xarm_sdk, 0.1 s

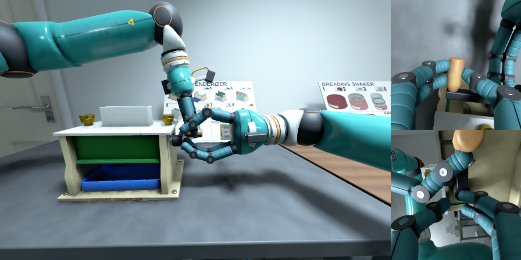R 401 179 112, -49 87 -9, 3 -8 -100, 12, tips 0 -16 145, 12 12 144, -12 15 146. L 469 206 107, 15 -20 -97, -82 -57 -1, 15, tips 0 15 144, 12 -15 146, -12 -18 144. Base. Head 29 14. Camera 190 44 188, 85 47 -24, 49 -87 0
right.set_servo_cartesian([401.4, 178.7, 111.6, -95.0, 0.5, 29.5])
right.set_gripper_position(79)
right.move_thumb(0.0, -15.7, 145.4)
right.move_index(11.5, 11.6, 144.0)
right.move_middle(-11.5, 14.8, 146.3)
left.set_servo_cartesian([469.3, 205.7, 106.9, -179.6, -14.3, -55.2])
left.set_gripper_position(99)
left.move_thumb(0.0, 15.1, 144.3)
left.move_index(11.5, -15.1, 146.2)
left.move_middle(-11.5, -18.1, 143.9)
base.move(0.0, 0.0, 0.0)
head.move(29.2, 14.0)

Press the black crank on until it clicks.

right.set_servo_cartesian([394.5, 188.7, 114.7, -94.3, 0.2, 30.3])
right.set_gripper_position(101)
right.move_thumb(0.0, -15.7, 144.9)
right.move_index(11.5, 18.2, 150.0)
right.move_middle(-11.5, 14.0, 145.7)
left.set_servo_cartesian([469.1, 205.1, 106.8, -179.6, -14.5, -55.3])
left.set_gripper_position(0)
left.move_thumb(0.0, -16.5, 125.6)
left.move_index(11.5, 16.9, 128.4)
left.move_middle(-11.5, 3.8, 133.1)
base.move(-0.1, 0.1, 0.0)
